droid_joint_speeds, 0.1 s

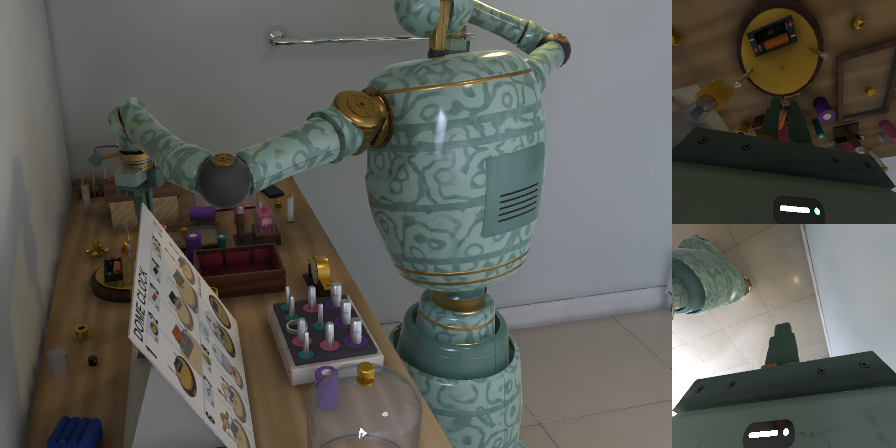R joints 122 75 -82 114 -131 144 -73, 423 -374 1031, -1 1 -100, 86 -52 -1, 0. L joints 139 105 -116 101 129 -126 80, 347 584 888, -2 -3 -100, 61 -79 1, 13. Torso joints 215. Base. Camera -939 1105 1493, 71 -56 -42, -62 -79 1

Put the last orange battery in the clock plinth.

[-0.01, 0.00, 0.00, -0.01, 0.00, -0.01, -0.01, 1.00, 0.26, -0.25, -0.43, -0.40, -0.35, 0.45, -1.56, 1.00, 0.001, 0.000, 0.000, 0.00]
